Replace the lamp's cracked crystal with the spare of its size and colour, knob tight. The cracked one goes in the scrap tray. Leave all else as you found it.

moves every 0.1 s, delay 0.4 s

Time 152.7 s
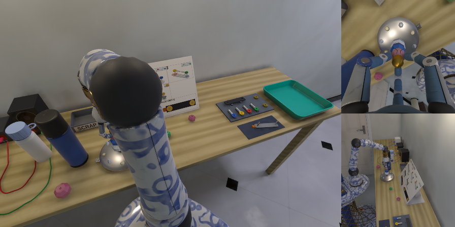C545 R443629358500600500569500427032t500475646i521512646m479512646e487533297

R500500500500496500500
R500500500500492500500t500505500i496498500m504498500
R500500500500486500500t500499500i496498500m504498500
R501499500500476500500t500499500i496497500m500501500
R501499500500466500500t500503499i498498499m503499499
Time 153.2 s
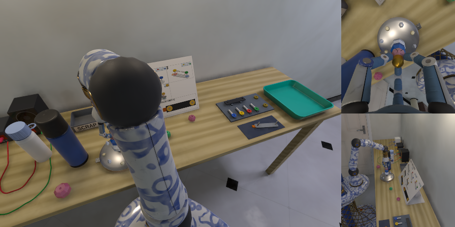C545 R443629358500600500571500429026t500479647i518511646m482510646e487533297

R500499500500455499500t500507498i494496497m507496497
R499499500500448499500t500510496i491494494m512494494
R500498500500445500500t500510496i490493494m512494494
R500498500500444500500
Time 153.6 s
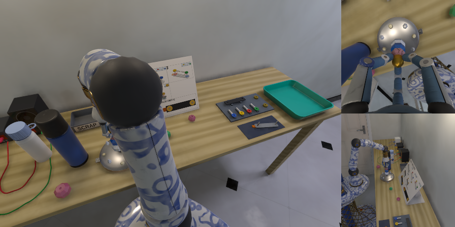C545 R443629358500600500590500457024t500479647i516510647m482510647e487533297

R500498499501443500500
R500499499501443499500
R500499500500443499500
R500499500500444499500
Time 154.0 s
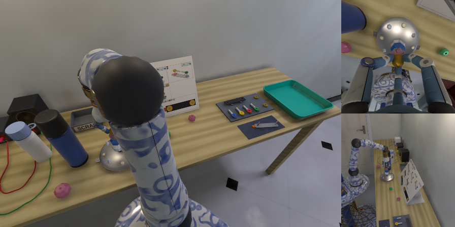C545 R443628358500600500590500543021t500482646i515510646m484510646e488533298

R500499500500444500500
R500499499500443500500
R500499499500443499500
R500499499500443499500
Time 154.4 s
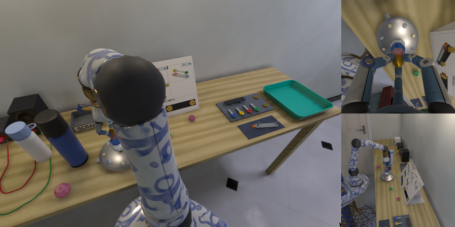C545 R443629358500600500528500596021t500482646i515510646m484510646e488533298

R500499500500444499500
R500499500500444499500
R500499499500444500500
R500499499500443500500
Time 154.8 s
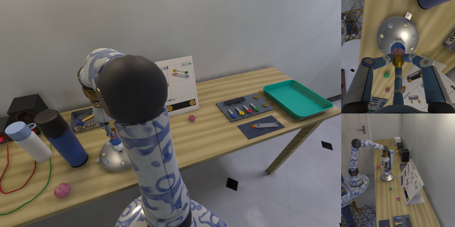C545 R443628358500600500457500590021t500482646i515510646m484510646e489533299

R500499499501443499500
R500499500501443499500
R501499500500444499500
R501499500500443499500
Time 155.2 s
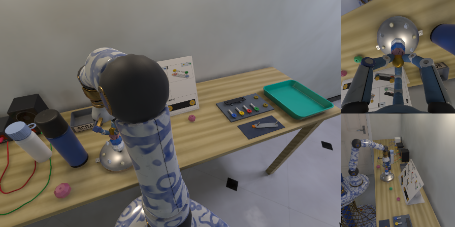C545 R443628358500600500402500519021t500482646i515510646m484510646e490533299

R500499499500443500500
R500499499500444500500
R500499500500443499500
R500499500501443499500
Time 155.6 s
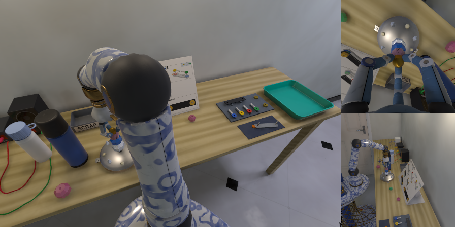C545 R443628358500600500420500440021t500482646i515510646m484510646e490533300

R501499500501443500500
R500498500500444500500
R500499500500450499500
R500499500500458499500
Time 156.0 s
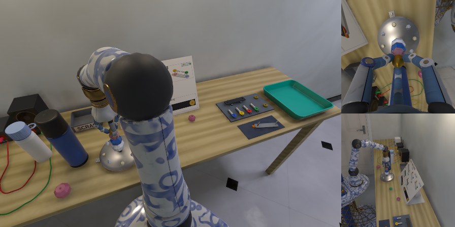C545 R443628358500600500491500400021t500482646i515510646m484510646e491533300

R500499500500473500500
R500499500500487500500
R500499500500493500500t500507497i492495496m509495496
R500499500500494500500t500508496i491494495m511495495
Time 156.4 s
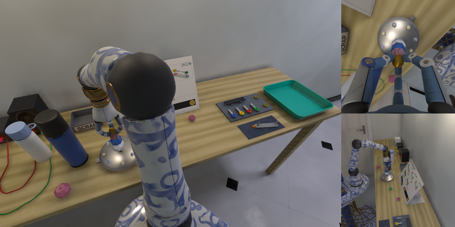C545 R443628358500600500555500417021t500482646i515510646m484510646e492533301

R500499500500494500500m511494495
R500499500500493500500i492494496m510495495
R501499500500492500500i490493495m511494494
R501500500500491500500t500507497i492494496m509495496
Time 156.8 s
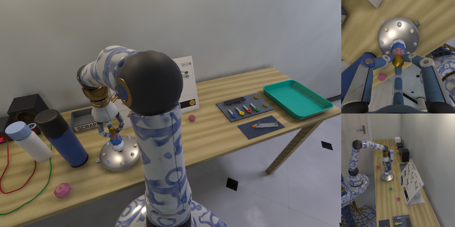C545 R443628358500600500565500424021t500482646i515510646m484510646e496534304

R500500500500489500500t500508497i491494496m510494495
R500499500500488500500i492495496m509495496
R500499500500486500500t500506498i494496497m507496497
R500500500500485500500
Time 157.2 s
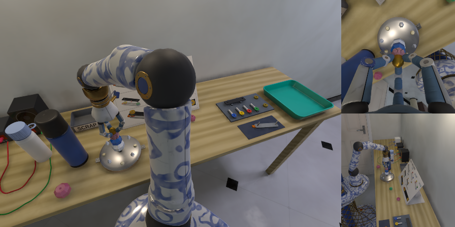C545 R443628358500600500574500433021t500481646i515510646m484510646e502535310

R500500500500484500500
R500499500500485500500
R500499500499491500500
hold
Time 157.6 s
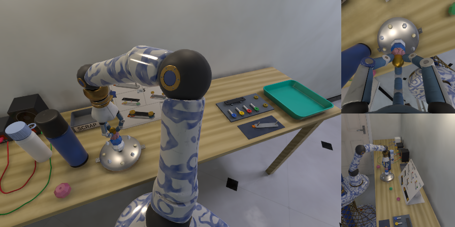C545 R443628358500600500585500447021t500481647i515510646m484510647e511541320

Rt501507496i493494496m510496495
R500500500500500500500t501508496i492494496m511495495
Rt500506497i493495497m508496496e503504505
R500499500500501500500t500502500i498498499m502498499
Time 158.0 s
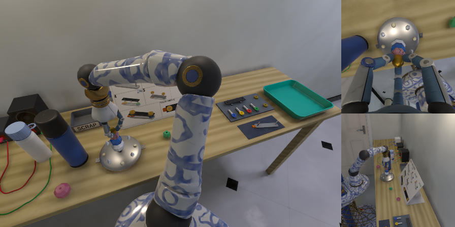C545 R443628358500600500592500460021t500481647i515510646m484510647e517548329

R501499500500502500500t500499500i500501500m499500500e504506506
R500499500500506500500t500498500i501501500m499500500e505507507
R500500500500513500500t500498500i502501500m498501500e505509509
R500500500500529500500t500498500i502501500m498501500e501501501
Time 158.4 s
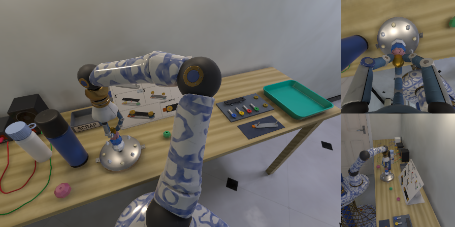C545 R443628358500600500591500459022t500481647i516510646m483510647e517549330

R500500500500545500500t500497500i503502500m497502500
R500500499500552500500t500497500e486478476
R500500499500554501500i502501500m498501500
R500499500500554501500i502500500m499500500
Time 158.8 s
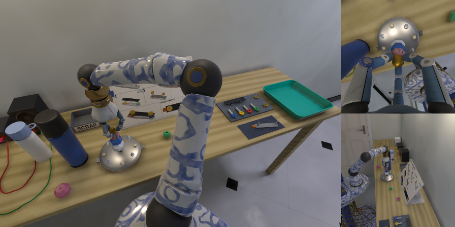C545 R443628358500600500580500440026t500478647i517511647m482511647e519551332

R500499501500554501500
R500500500500554500500
R500500499500553500500
R500500500500553501500
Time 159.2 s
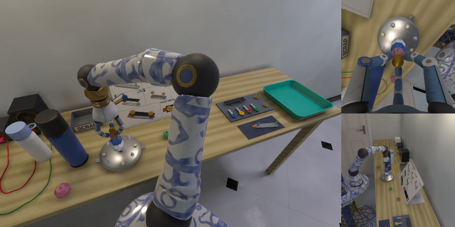C545 R443628358500600500514500401032t500476647i520513647m479513647e512543322

R500500501500554501500
R500499500500554501500
R500499500500554501500
R500500500500554500500
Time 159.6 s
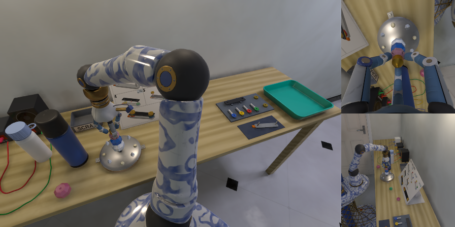C545 R443628358500600500439500421033t500476647i521512647m479513647e505537314

R500500500499555500500
R500500500500554501500e495498495
R500500500500553501500
R500500500500554501500
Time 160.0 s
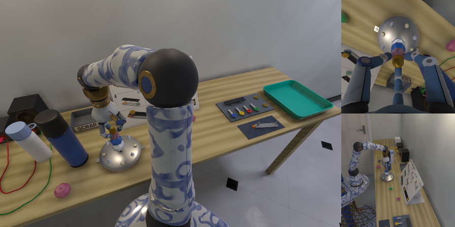C545 R443628358500600500400500499033t500475647i521512647m479513647e500535308

R500500500500554501500
R500500500500554501500
R501500500500555501500
R500499500500555501500
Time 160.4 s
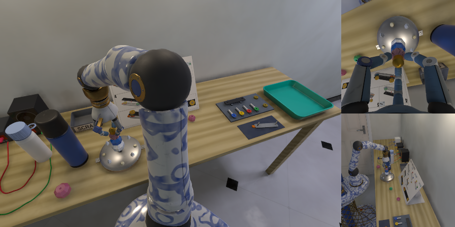C545 R443629358500600500423500564033t500475647i521512647m479513647e497534306

R500499500499554500500
R500500500499554500500
R500501500500554501500
R500500500501554501500
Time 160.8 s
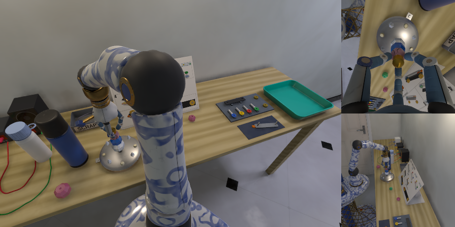C545 R443628358500600500492500600033t500475647i521512647m479513647e495533303

R500499500500554501500e500500499
R500500500500554501500
R501500500500554500500
R500500499500554500500
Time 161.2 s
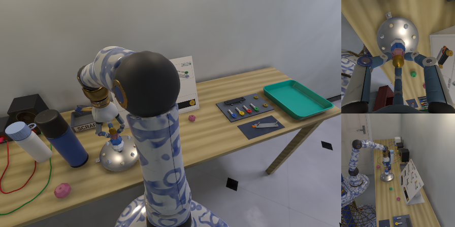C545 R443629358500600500566500575033t500475647i521512647m479513647e493533302

R499500500500554501500
R500500500500552501500
R500499500500549501500
R500500500500538500500
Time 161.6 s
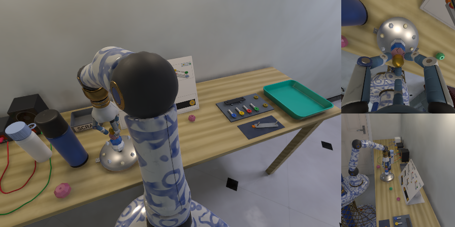C545 R443629358500600500600500495033t500475647i521512647m479513647e492533301

R500500500500524500500
R500500500500513500500e496500497
R500500500500506500500e493500495
R500500500500503500500
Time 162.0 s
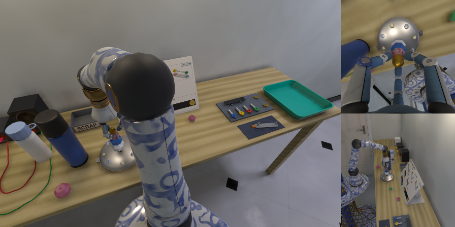C545 R443629358500600500578500437033t500475647i521512647m479513647e491533300

R500500500500503500500e494500496
R501500500500503500500e493500495
R499499500500503500500e493500495
R500499500
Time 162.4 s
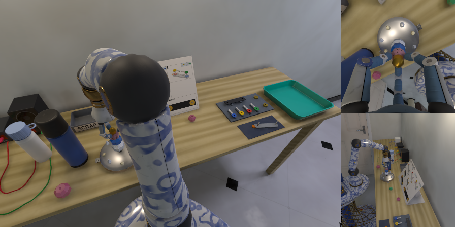C545 R443629358500600500572500430033t500475647i521512647m479513647e489533299

hold
hold
hold
R500500500500499500500t500505500i496497500m505497500
